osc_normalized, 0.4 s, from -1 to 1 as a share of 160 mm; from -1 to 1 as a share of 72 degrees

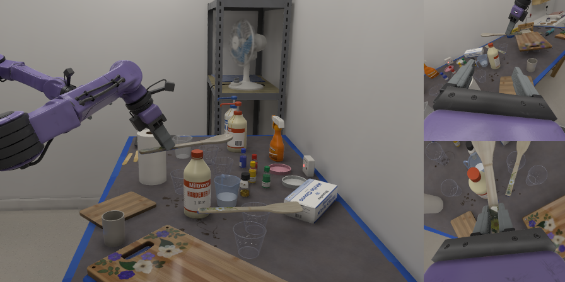R 544 -360 1071, 50 -6 -86, -5 -100 4, 21. L 476 8 1108, 42 -89 -20, -87 -33 -36, 83. Camera 97 -1255 1391, 53 79 -30, 84 -55 1

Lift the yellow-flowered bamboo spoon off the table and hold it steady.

[0.011, 0.164, 0.134, -0.055, -0.005, 0.217, 1.00, 0.000, 0.000, 0.000, 0.000, 0.000, 0.000, -0.76]
